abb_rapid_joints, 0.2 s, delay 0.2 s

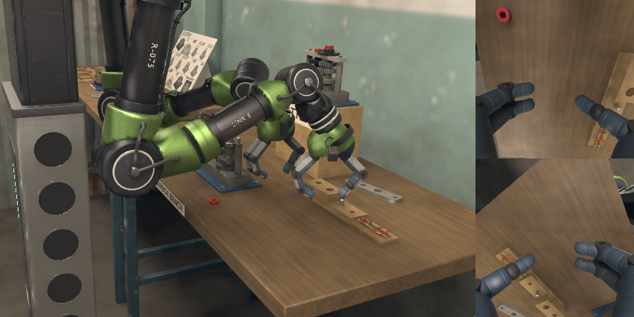R joints 1 -21 136 -17 -79 -156, 372 -259 122, 0 0 -100, -89 46 0, 48, tips 0 -33 130, 12 32 131, -12 32 131. L joints -52 -2 116 -31 -86 -133, 371 -56 98, 0 0 -100, 100 1 0, 50, tips 0 34 131, 12 -33 133, -12 -33 132. Torso joints 705. Base. Camera -230 -1048 529, 43 84 -32, 90 -44 3
T_ROB_R: MoveAbsJ [1.0,-20.7,136.1,-17.2,-79.0,-155.7], vmax, fine, tool0;
T_ROB_R: g_MoveTo 47.9;
T_ROB_R: Set_thumb [0.0,-32.9,129.5];
T_ROB_R: Set_index [11.5,32.0,130.8];
T_ROB_R: Set_middle [-11.5,32.1,130.9];
T_ROB_L: MoveAbsJ [-51.7,-2.2,115.5,-30.7,-86.4,-133.3], vmax, fine, tool0;
T_ROB_L: g_MoveTo 50.3;
T_ROB_L: Set_thumb [0.0,34.4,131.3];
T_ROB_L: Set_index [11.5,-33.3,132.6];
T_ROB_L: Set_middle [-11.5,-32.6,131.9];
Set_torso [704.8];
Set_base [0.0,0.0,0.0];

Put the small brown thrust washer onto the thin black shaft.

T_ROB_R: MoveAbsJ [2.6,-20.3,136.3,-17.0,-79.6,-156.1], vmax, fine, tool0;
T_ROB_R: g_MoveTo 48.0;
T_ROB_R: Set_thumb [0.0,-32.7,129.8];
T_ROB_R: Set_index [11.5,32.3,130.8];
T_ROB_R: Set_middle [-11.5,32.3,131.0];
T_ROB_L: MoveAbsJ [-51.3,0.6,111.7,-31.0,-85.9,-132.3], vmax, fine, tool0;
T_ROB_L: g_MoveTo 39.9;
T_ROB_L: Set_thumb [0.0,28.4,129.8];
T_ROB_L: Set_index [11.5,-28.3,131.1];
T_ROB_L: Set_middle [-11.5,-27.6,130.9];
Set_torso [704.0];
Set_base [0.1,-0.1,0.0];
